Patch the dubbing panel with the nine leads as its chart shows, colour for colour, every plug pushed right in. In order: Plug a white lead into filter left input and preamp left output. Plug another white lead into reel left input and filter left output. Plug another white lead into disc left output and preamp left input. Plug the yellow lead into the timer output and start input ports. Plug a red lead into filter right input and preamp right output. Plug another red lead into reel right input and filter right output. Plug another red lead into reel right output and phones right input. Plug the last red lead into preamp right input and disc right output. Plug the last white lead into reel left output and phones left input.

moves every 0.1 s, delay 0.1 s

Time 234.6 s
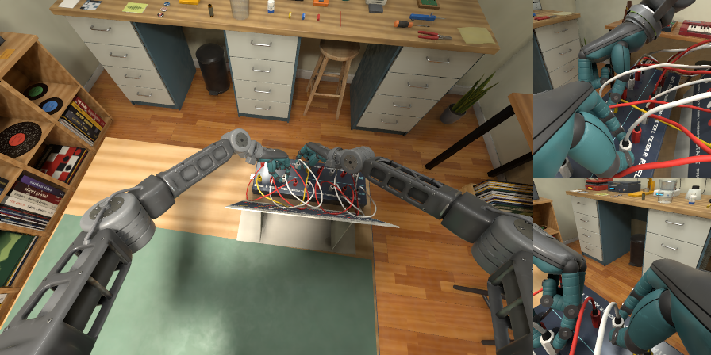C565 R530675346448584486471498596002t515534624i516559625m507545563r490543556e611600264 L514674333532583454418500443003t514466623i516441625m506455562r490457556e427608274 E500565

R500500500
hold
Rt501509497i502491497 Lt502492498i501509497m500500501
R500501500t501515495i502486495 L500501500t502487496i502514495r500500501
R500503500 L501502500t502486496i502515495
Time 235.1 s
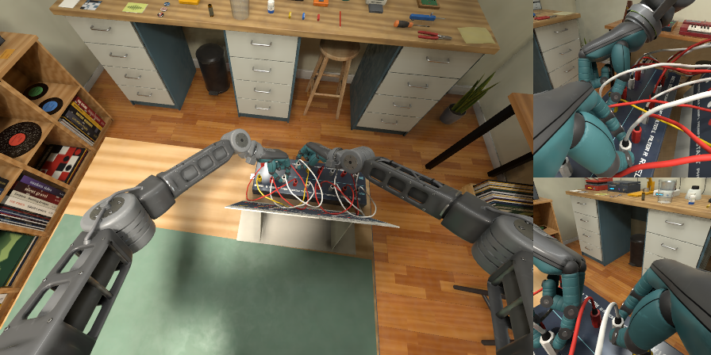C565 R530675346448584486471498596002t515535624i516559625m507545563r490543556e611600264 L514674333532583454418500443002t514465623i516441625m506455563r490457556e427609274 E500565

R500504500t502516494i503484494 L501504500
R500505500 L500505500t502486495
R500508500 L499508499t502485495i502515494m500500499r500500499
R500510499t502516494i502482493 L499510499t502483494i503517493
R500512497t501520492i502479491 L498512498t503480493i504520492
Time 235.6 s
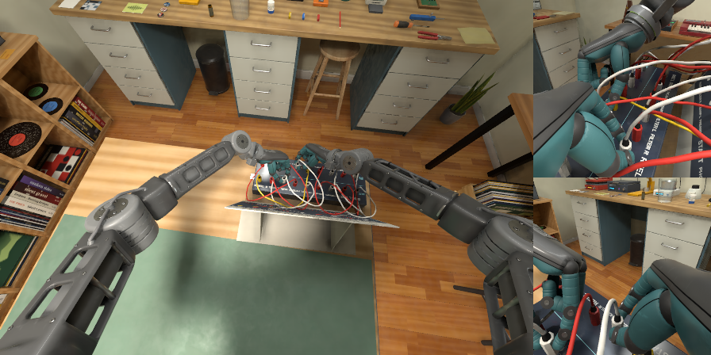C565 R530678346448584486471498596001t516536624i517559626m507545563r490543556e611602263 L514676333532583454418500443002t515465624i516442625m506455563r490457556e428609273 E500565

R500513497t502523491i503476490 L498512498t503476491i504523490
R501514497t502527489i505473488 L498514498t503473489i503526487
R502516496t502531486i506472486 L499516496t502471487i501529485
R501516495t502534484i507468483 L498515495t502468484i503532482
R501514495 L497513495t503468484
